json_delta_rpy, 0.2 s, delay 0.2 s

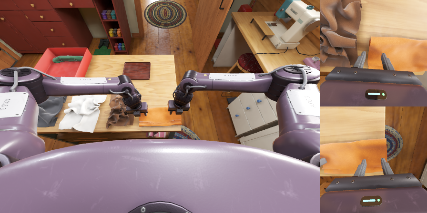R 391 -92 58, 5 7 -100, 4 -100 -7, 44. L 388 120 35, 5 -6 -100, 4 -100 7, 47. Base. Head 0 63. Camera 97 0 698, 46 0 -89, 0 -100 0

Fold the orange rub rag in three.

{"left": {"position": {"x": 0.5, "y": -0.4, "z": -6.7}}}
